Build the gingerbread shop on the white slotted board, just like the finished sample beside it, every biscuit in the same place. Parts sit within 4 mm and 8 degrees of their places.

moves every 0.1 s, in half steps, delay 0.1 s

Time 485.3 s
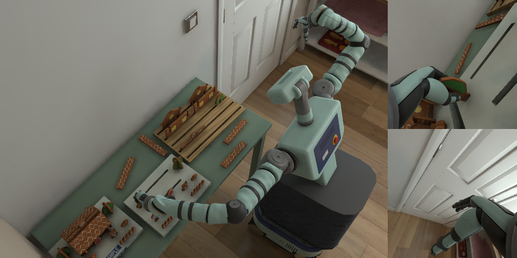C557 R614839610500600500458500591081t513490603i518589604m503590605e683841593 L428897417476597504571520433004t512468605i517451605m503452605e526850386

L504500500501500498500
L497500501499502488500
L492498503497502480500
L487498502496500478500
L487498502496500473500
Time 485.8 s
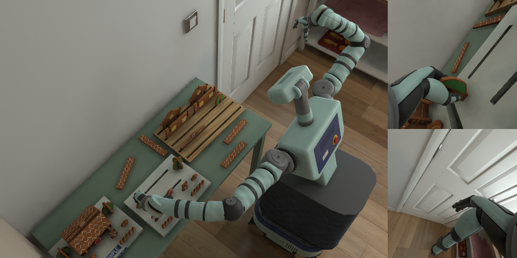C557 R614839610500600500458500591081t513490603i518589604m503590605e683841593 L427897417489599502573510432004t512468605i517451605m503452605e520849391

L492498503495502475500
L496502503
L500506500
L503506499
L503504499500498500500
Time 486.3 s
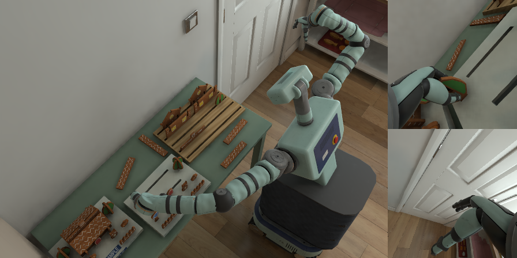C557 R615839610500600500458500591081t513490603i518589604m503590605e683841593 L426899417500600500572500431004t512468605i517451605m503452605e514849397

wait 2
Lt501492497i500504499m500503499
Lt500497499i500501500m500501500
Lt500501500i500499500m500499500
Lt500501500m500499500
Lt500502500i500498500m500498500
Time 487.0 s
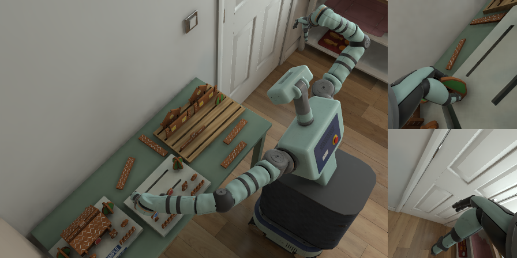C557 R614839610500600500458500591081t513490603i518589604m503590605e683841593 L426900417500600500573500432006t512469605i517451605m503451606e514849397

Lt500502500i500497500m500497500
Lt500505500i500495500m500495500
Lt500507500i500494500m500494500
Lt501506500i500497501
Lt501503500
hold
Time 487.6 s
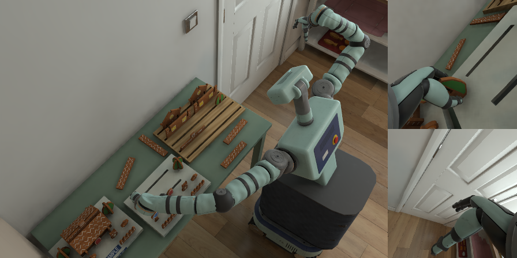C557 R614839610500600500458500591081t513490603i518589604m503590605e683841593 L426900417500600500573500432019t512476605i517444605m503445606e514849397

L504484502
L504468502
L503442499
L504416500
L518414523
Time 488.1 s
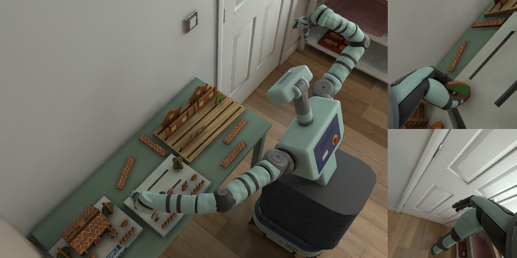C557 R614839610500600500458500591081t513490603i518589604m503590605e683841593 L426891417500600500573500432020t512477605i517445606m503444606e514847397

L533430549
L547456570
L558480584
L561492590
L562496593
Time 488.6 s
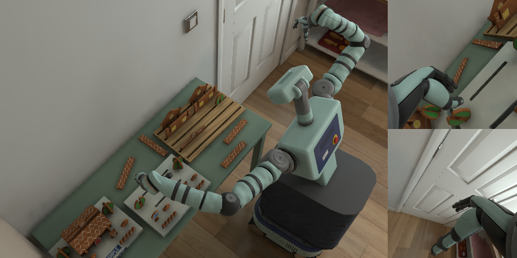C557 R615839610500600500458500591081t513490603i518589604m503590605e683841593 L435878431500600500573500432020t513477605i517445606m503444606e520846392

L562498593501502498500
L562498593
L563498591
L563498591
L562496593
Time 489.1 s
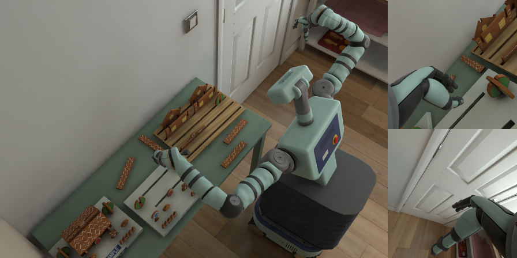C557 R614839610500600500458500591081t513490603i518589604m503590605e683841593 L452878457499600500573500432020t513477605i517445606m503444606e521846391

L562496593
L563496591e473482538
L561496590e473474544
L561494590
L562496589
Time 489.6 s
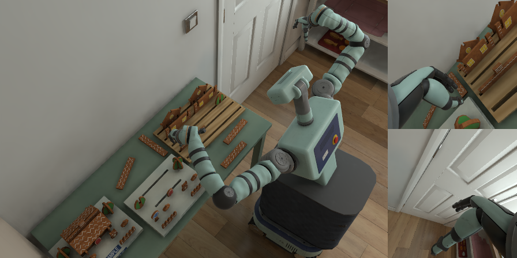C557 R615839610500600500458500591081t513490603i518589604m503590605e683841593 L470877486500600500573500431020t513477605i517445606m503444606e513840402

L561496590
L561496590
L562496589
L560496588
L559496589e488464593
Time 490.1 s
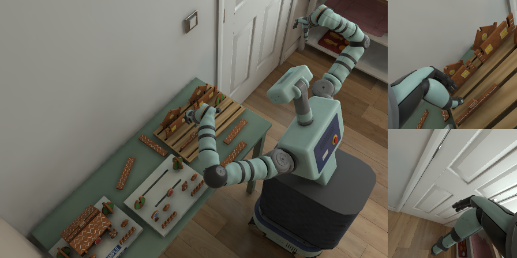C557 R615839610500600500458500591081t513490603i518589604m503590605e683841593 L487877511500600500573500431020t513477605i517445606m503444606e506832423

L559496589
L562494589
L560494588
L559496589
L559496589
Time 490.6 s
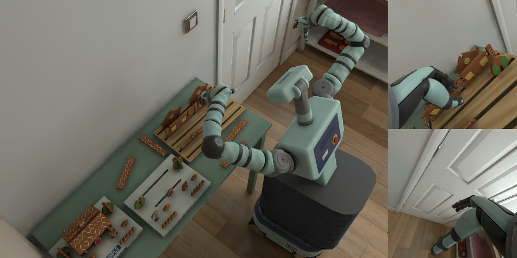C557 R615839610500600500458500591081t513490603i518589604m503590605e683841593 L503877537500600499573499431020t513477605i517445606m503444606e507823450

L560496588502502501500
L559496587
L551514576
L540536557
L522542532e512516547
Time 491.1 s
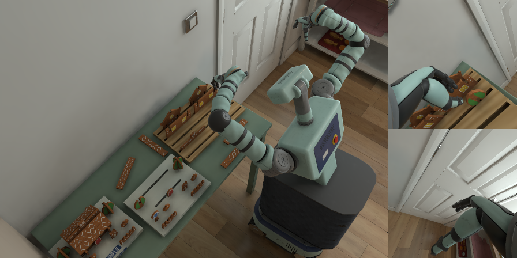C557 R615839610500600500458500591081t513490603i518589604m503590605e683841593 L518878559500600499572499431020t513477605i517445606m503444606e514822472

L507538508
L501520498
L498504495
L499498497500500500500
hold
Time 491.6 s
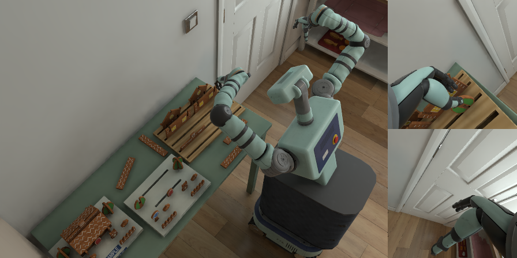C557 R615839610500600500458500591081t513490603i518589604m503590605e683841593 L521886564500600500572500431020t513477605i517445606m503444606e515824478

hold
L498504495500498500500
L494514495501496498500
L496528495501496498500
L499538497
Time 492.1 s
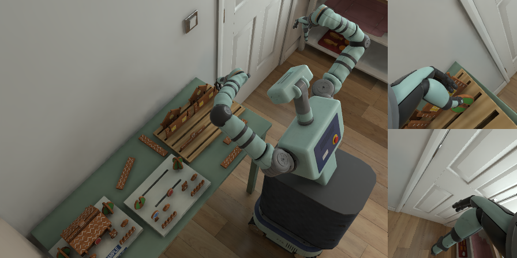C557 R615839610500600500458500591081t513490603i518589604m503590605e683841593 L520889563501600500574499432020t513477605i517445606m503444606e514826478

L501542498
L502542496
L502536496
L500526496
L500512496
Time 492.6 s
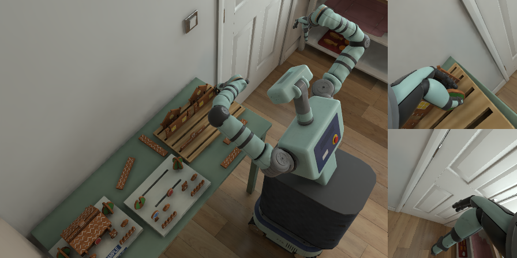C557 R615839610500600500458500591081t513490603i518589604m503590605e683841593 L520901563501600500574499433020t513477605i517445606m503444606e512831481

L501502498
hold
Lt500497500i501504500m500503500
Lt500493500i501507500m500506500
Li500508499
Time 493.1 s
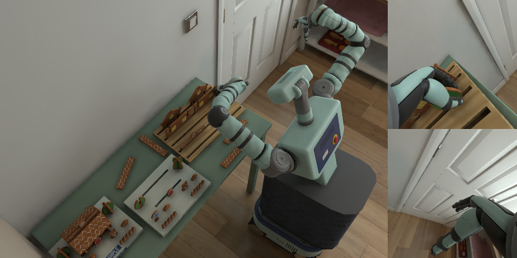C557 R615839610500600500458500591081t513490603i518589604m503590605e683841593 L520902563501600500574499433019t513477605i517445606m503444606e512831481

Lt500494499i500508499m500506499
Lt500494499i500507499m500506499
Lt500499500i500501500m500506500
Lm500503500
L502490496t501495498i499504498m501500499
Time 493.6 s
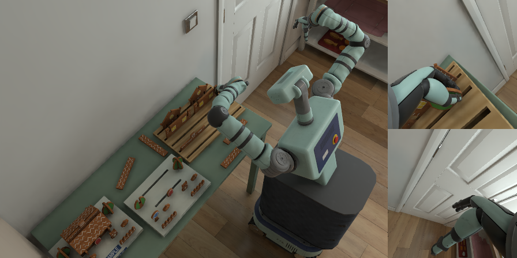C557 R615839610500600500458500591081t513490603i518589604m503590605e683841593 L520902563501600500574499433005t513471605i518453606m503453606e512831481

L502482496t501490497i499507498m501500499
L499476497m501501499
L499468497m500503499
L496452491500498500500
L490434481500494500500i500507497m500503498
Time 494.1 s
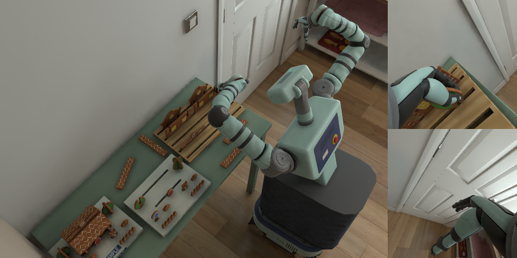C557 R615839610500600500458500591081t513490603i518589604m503590605e683841593 L520896563501600500574499433004t512470605i517454606m504452606e513828479

L473440457500486500500
L454460429500478500500
L441474413499474502500
L439480410499470502500
L441484411500470500500
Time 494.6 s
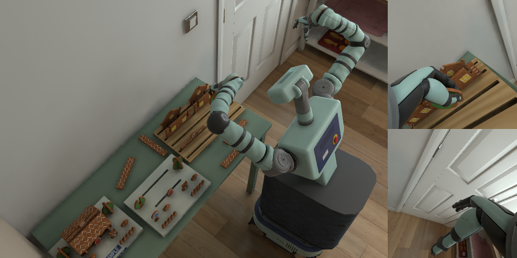C557 R615839610500600500458500591081t513490603i518589604m503590605e683841593 L508885547500600500585500447004t512470605i518454605m504452605e510821461

L441484411498472499500
L439484410497472501500e497494433
L440484408497470501500
L440482408498470499500
L439484410498470499500
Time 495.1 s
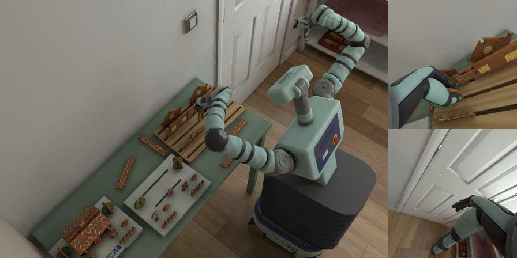C557 R615839610500600500458500591081t513490603i518589604m503590605e683841593 L494881525500600501595500469004t512470605i518454605m504452605e509820444

L439486410497470501500e493524435
L439484410499470502500e494528438
L439484410499470502500e499526441
L441484409497470501500e499532445
L441484409497472501500
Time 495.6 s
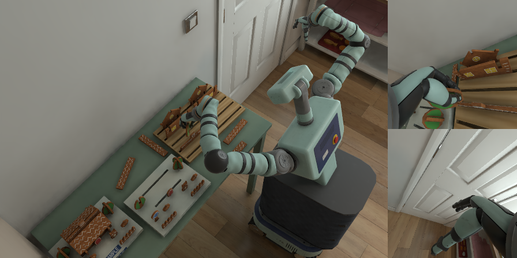C557 R615839610500600500458500591081t513490603i518589604m503590605e683841593 L477877501501600501600500497004t512470605i518454605m504452605e509825424

L439484410497472501500
L439482410497470501500
L439482410499470502500
L441484411499470502500
L441484409497470501500
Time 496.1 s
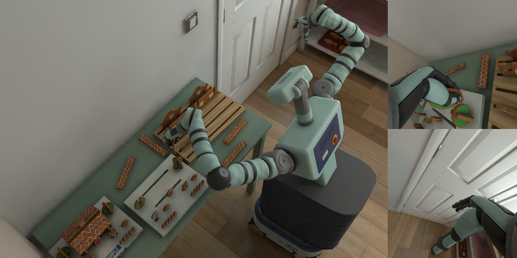C557 R615839610500600500458500591081t513490603i518589604m503590605e683841593 L458873474501600501596499527004t512470605i518454605m504452605e511834409

L439484410497470501500
L439484410499470502500t502491497i499505498
L441484411499470502500e502502496
L441482411499472502500e498496504
L441482411497472501500
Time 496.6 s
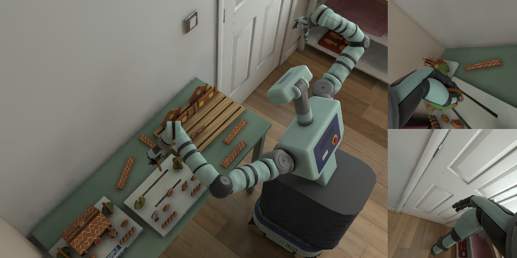C557 R614839610500600500458500591081t513490603i518589604m503590605e683841593 L441869449501600501585498552004t513470604i518454605m504452605e512836406

L441484409496470503500
L441484411496470503500
L441486413499472502500
L452510428498476504500
L467540447496482503500
